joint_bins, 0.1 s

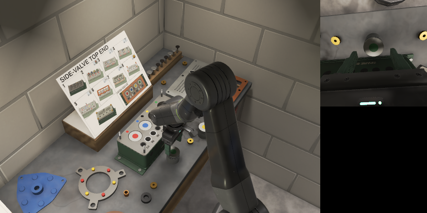R joints 24 37 100 0 43 -21, 424 -237 99, 0 0 -100, 6 100 0, 75. Torso joints 463. Base. Camera 67 485 1149, 35 -60 -71, -86 -51 0

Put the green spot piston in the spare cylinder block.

128 132 129 128 123 128 174 128 128 128 128
